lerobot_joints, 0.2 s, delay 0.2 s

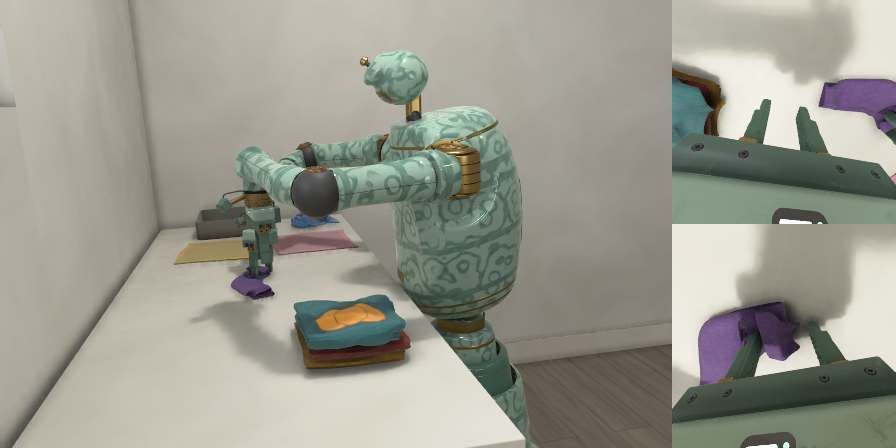R joints 100 47 -104 105 -120 83 -109, 507 -212 816, 5 8 -100, -58 -81 -9, 61. L joints 101 24 -84 98 -130 118 45, 500 72 933, 0 0 -100, 17 -99 0, 35. Torso joints 239. Base. Camera 506 1371 1282, -13 -97 -22, -99 15 -6
{"right_j1.pos": 100.1, "right_j2.pos": 47.2, "right_j3.pos": -104.4, "right_j4.pos": 105.5, "right_j5.pos": -120.0, "right_j6.pos": 82.6, "right_j7.pos": -108.9, "right_grip.pos": 56, "left_j1.pos": 101.3, "left_j2.pos": 23.5, "left_j3.pos": -84.3, "left_j4.pos": 98.1, "left_j5.pos": -130.0, "left_j6.pos": 117.6, "left_j7.pos": 44.6, "left_grip.pos": 31, "t1.pos": 238.9, "forward.pos": 0.0, "left.pos": 0.0, "turn_left.pos": 0.0}

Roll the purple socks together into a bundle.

{"right_j1.pos": 100.4, "right_j2.pos": 45.6, "right_j3.pos": -104.7, "right_j4.pos": 104.1, "right_j5.pos": -119.9, "right_j6.pos": 83.5, "right_j7.pos": -109.5, "right_grip.pos": 42, "left_j1.pos": 101.3, "left_j2.pos": 23.5, "left_j3.pos": -84.3, "left_j4.pos": 98.1, "left_j5.pos": -130.0, "left_j6.pos": 117.6, "left_j7.pos": 44.6, "left_grip.pos": 31, "t1.pos": 238.8, "forward.pos": 0.0, "left.pos": -0.1, "turn_left.pos": 0.0}
